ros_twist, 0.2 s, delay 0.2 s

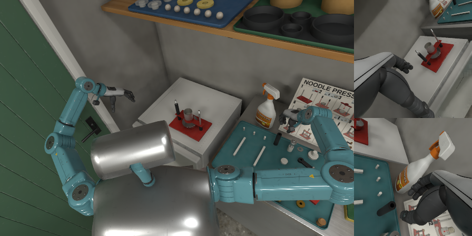R 370 -593 148, 0 1 -100, 100 9 0, 38, tips 15 21 124, 23 73 125, 6 74 126. L 552 198 271, 0 0 -100, -50 86 0, 96, tips 15 12 123, 21 -106 124, 4 -106 125. Base. Camera -199 -162 986, 65 8 -76, -5 -99 -15

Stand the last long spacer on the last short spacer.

right_twist: {linear: {x: 0.005, y: -0.001, z: -0.012}, angular: {x: 0.00, y: 0.00, z: 0.00}}
right_gripper: {position: 0.037}
right_thumb: {thumb_x: 0.000, thumb_y: 0.000, thumb_z: 0.000}
right_index: {index_x: 0.000, index_y: 0.000, index_z: 0.000}
right_middle: {middle_x: 0.000, middle_y: 0.000, middle_z: 0.000}
left_twist: {linear: {x: 0.000, y: 0.000, z: 0.000}, angular: {x: 0.00, y: 0.00, z: 0.00}}
left_gripper: {position: 0.096}
left_thumb: {thumb_x: 0.000, thumb_y: 0.000, thumb_z: 0.000}
left_index: {index_x: 0.000, index_y: 0.000, index_z: 0.000}
left_middle: {middle_x: 0.000, middle_y: 0.000, middle_z: 0.000}
cmd_vel: {linear: {x: 0.000, y: 0.000}, angular: {z: 0.00}}
